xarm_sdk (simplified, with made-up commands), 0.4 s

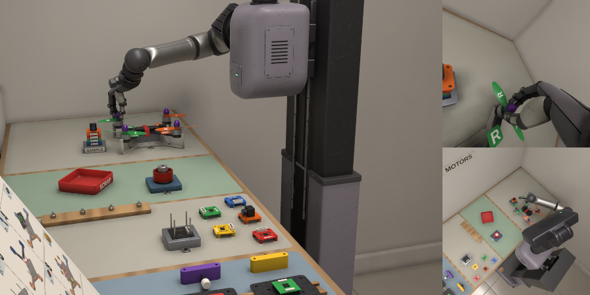R 356 -413 73, 0 0 -100, 42 -91 0, 15, tips 12 26 104, 20 53 106, 6 53 105, -9 34 55. Base. Camera 571 1314 523, -28 -91 -31, -95 30 -1
arm.set_servo_cartesian([356.1, -412.9, 73.2, -180.0, 0.3, 24.6])
arm.set_gripper_position(154)
arm.move_thumb(12.2, 25.6, 104.5)
arm.move_index(19.7, 52.8, 105.5)
arm.move_middle(5.7, 52.8, 105.0)
arm.move_ring(-8.7, 33.7, 55.5)
base.move(0.0, 0.0, 0.0)

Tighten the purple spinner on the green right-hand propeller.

arm.set_servo_cartesian([356.5, -410.9, 73.4, -179.8, 0.1, 19.3])
arm.set_gripper_position(0)
arm.move_thumb(14.7, 46.7, 97.0)
arm.move_index(18.4, 41.8, 101.7)
arm.move_middle(4.7, 42.5, 101.2)
arm.move_ring(-8.7, 33.7, 53.5)
